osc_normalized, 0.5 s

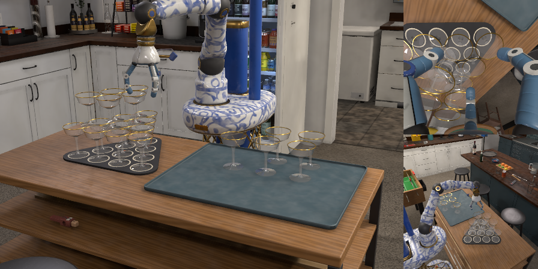R 575 18 260, 6 -2 -100, 100 -1 6, 90, tips 0 -53 147, 46 26 147, -46 26 147. Base. Camera 1932 956 633, -84 -45 -31, -47 88 -2

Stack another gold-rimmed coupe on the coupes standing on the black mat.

[-0.213, 0.702, -0.052, 0.002, 0.028, -0.002, -0.28, 0.000, 0.000, 0.000, 0.000, 0.000, 0.000, 0.000, 0.000, 0.000, 0.000, 0.000, 0.000]
